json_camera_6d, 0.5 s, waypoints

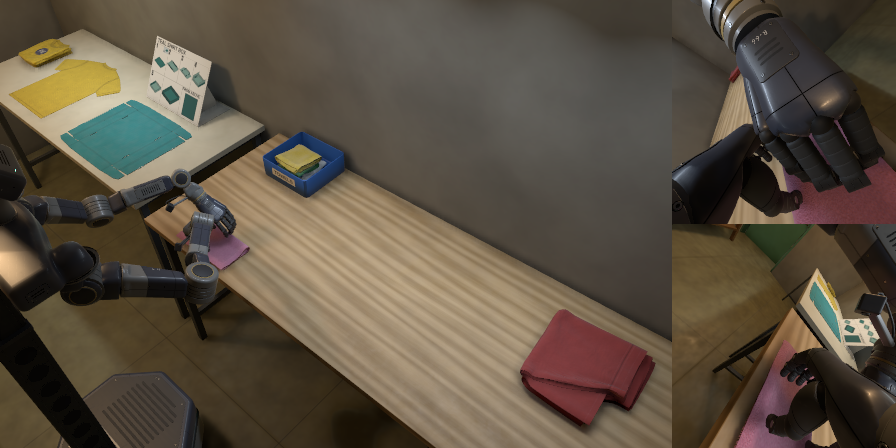R -483 72 2081, 19 56 80, -74 -46 49, 57, tips 15 11 124, 21 82 125, 4 83 125, -12 83 121, -28 85 109. L -422 22 2128, 19 62 76, -78 -38 50, 57, tips 15 -10 124, 21 -82 125, 4 -83 125, -13 -83 122, -28 -85 110. Base. Camera 2305, -6 -72 -69
{"right": {"position": [-0.483, 0.072, 2.081], "rotation": [-0.650, 0.685, -0.329, -0.737, -0.461, 0.494], "gripper": 0.057, "thumb": [0.015, 0.011, 0.124], "index": [0.021, 0.082, 0.125], "middle": [0.004, 0.083, 0.125], "ring": [-0.012, 0.083, 0.121], "little": [-0.028, 0.085, 0.109]}, "left": {"position": [-0.422, 0.022, 2.128], "rotation": [-0.598, 0.688, -0.411, -0.779, -0.376, 0.502], "gripper": 0.057, "thumb": [0.015, -0.010, 0.124], "index": [0.021, -0.082, 0.125], "middle": [0.004, -0.083, 0.125], "ring": [-0.013, -0.083, 0.122], "little": [-0.028, -0.085, 0.110]}, "base": [0.000, 0.000, 0.000]}

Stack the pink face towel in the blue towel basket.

{"right": {"position": [-0.481, 0.083, 2.093], "rotation": [-0.650, 0.685, -0.329, -0.736, -0.461, 0.495], "gripper": 0.057, "thumb": [0.015, 0.011, 0.124], "index": [0.021, 0.083, 0.125], "middle": [0.004, 0.083, 0.125], "ring": [-0.012, 0.083, 0.121], "little": [-0.027, 0.085, 0.109]}, "left": {"position": [-0.421, 0.033, 2.139], "rotation": [-0.597, 0.689, -0.411, -0.779, -0.376, 0.502], "gripper": 0.057, "thumb": [0.015, -0.010, 0.124], "index": [0.021, -0.082, 0.125], "middle": [0.004, -0.082, 0.125], "ring": [-0.013, -0.083, 0.122], "little": [-0.028, -0.085, 0.110]}, "base": [0.000, 0.000, 0.000]}
